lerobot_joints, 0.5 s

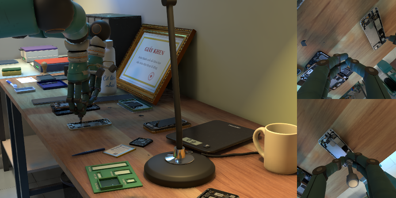R joints 115 52 -89 97 95 -77 -156, 516 -88 60, 0 0 -100, -70 -71 0, 3, tips 0 -9 145, 12 9 146, -12 13 145. L joints 108 31 -73 51 -78 94 -95, 580 46 54, -29 -12 -95, -70 -65 29, 0, tips 0 6 145, 12 -4 146, -12 -3 146. Torso joints 381. Base. Camera 172 -1256 391, 43 87 -25, 90 -45 -2
{"right_j1.pos": 115.0, "right_j2.pos": 51.5, "right_j3.pos": -88.7, "right_j4.pos": 97.2, "right_j5.pos": 94.7, "right_j6.pos": -76.6, "right_j7.pos": -155.6, "right_grip.pos": 3, "right_thumb_x.pos": 0.0, "right_thumb_y.pos": -9.4, "right_thumb_z.pos": 145.0, "right_index_x.pos": 11.5, "right_index_y.pos": 8.8, "right_index_z.pos": 146.0, "right_middle_x.pos": -11.5, "right_middle_y.pos": 13.0, "right_middle_z.pos": 145.5, "left_j1.pos": 107.9, "left_j2.pos": 31.3, "left_j3.pos": -73.1, "left_j4.pos": 51.0, "left_j5.pos": -77.8, "left_j6.pos": 93.9, "left_j7.pos": -95.0, "left_grip.pos": 0, "left_thumb_x.pos": 0.0, "left_thumb_y.pos": 5.7, "left_thumb_z.pos": 145.1, "left_index_x.pos": 11.5, "left_index_y.pos": -3.9, "left_index_z.pos": 146.2, "left_middle_x.pos": -11.5, "left_middle_y.pos": -3.2, "left_middle_z.pos": 146.3, "t1.pos": 380.8, "forward.pos": 0.0, "left.pos": 0.0, "turn_left.pos": 0.0}

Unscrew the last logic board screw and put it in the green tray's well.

{"right_j1.pos": 114.6, "right_j2.pos": 51.4, "right_j3.pos": -88.8, "right_j4.pos": 96.9, "right_j5.pos": 94.4, "right_j6.pos": -76.3, "right_j7.pos": -155.8, "right_grip.pos": 0, "right_thumb_x.pos": 0.0, "right_thumb_y.pos": 6.3, "right_thumb_z.pos": 137.3, "right_index_x.pos": 11.5, "right_index_y.pos": 2.9, "right_index_z.pos": 143.0, "right_middle_x.pos": -11.5, "right_middle_y.pos": -5.1, "right_middle_z.pos": 137.4, "left_j1.pos": 107.9, "left_j2.pos": 31.2, "left_j3.pos": -73.1, "left_j4.pos": 50.8, "left_j5.pos": -77.8, "left_j6.pos": 93.9, "left_j7.pos": -95.1, "left_grip.pos": 0, "left_thumb_x.pos": 0.0, "left_thumb_y.pos": 3.9, "left_thumb_z.pos": 144.4, "left_index_x.pos": 11.5, "left_index_y.pos": -2.4, "left_index_z.pos": 145.4, "left_middle_x.pos": -11.5, "left_middle_y.pos": -1.6, "left_middle_z.pos": 145.9, "t1.pos": 380.8, "forward.pos": 0.2, "left.pos": 0.0, "turn_left.pos": 0.0}
